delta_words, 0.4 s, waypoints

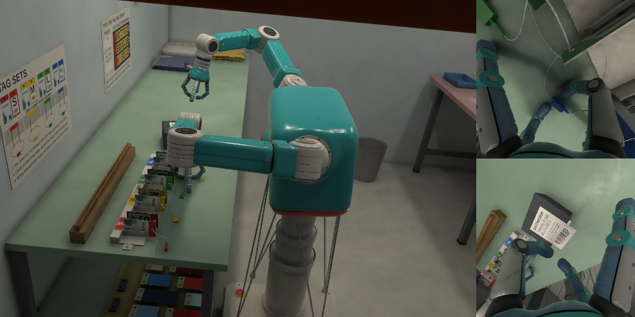R -127 602 1638, -20 97 -15, 98 19 -5, 14, tips 0 -13 111, 96 0 108, 0 14 111, -96 0 108. L -112 789 1329, 0 100 0, -99 0 -14, 24, tips 0 19 111, 96 0 109, 0 -19 111, -93 0 111. Base. Camera 788, 4 46 89, 100 -8 0

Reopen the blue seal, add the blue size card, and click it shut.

R right 0t500500500i500500500m500500500r500500500 L right 1 up 6 near 1 close 9t500495500i500500500m500505500r497500497 B500500500
